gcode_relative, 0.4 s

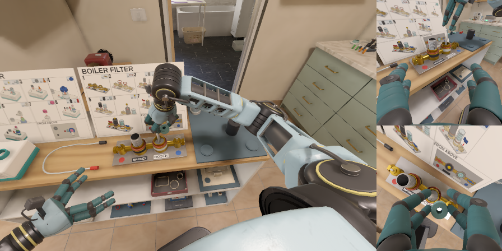R 484 -108 149, 35 8 -94, 25 -97 1, 27, tips 19 -22 131, 19 22 131, -19 23 131, -19 -23 132. L 380 146 99, 50 -81 -31, -85 -52 0, 112, tips 19 66 131, 19 -66 131, -19 -66 131, -19 66 131. Base. Head -27 49. Camera 122 -35 546, 59 -30 -75, -45 -89 0

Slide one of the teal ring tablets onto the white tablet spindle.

T1 G91 G1 X7.6 Y17.8 Z-8.1 A0.1 B-0.4 C3.6 S27.6
T1 M100 (middle) 0.0 -1.0 -0.3
T2 G91 G1 X-0.1 Y0.4 Z0.0
